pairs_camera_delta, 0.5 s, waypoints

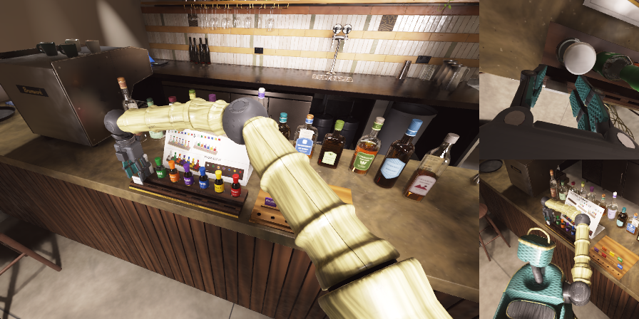R -418 56 850, 0 81 59, 95 19 -26, 55. Base. Head -16 36. Camera 617, 0 -81 -59

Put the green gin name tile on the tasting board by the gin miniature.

position x=+80 y=-12 z=-55 rotation rx=+0.1 ry=+0.0 rz=+0.1 grip=+3 | base forward=+0 left=+0 turn_left=+0.0
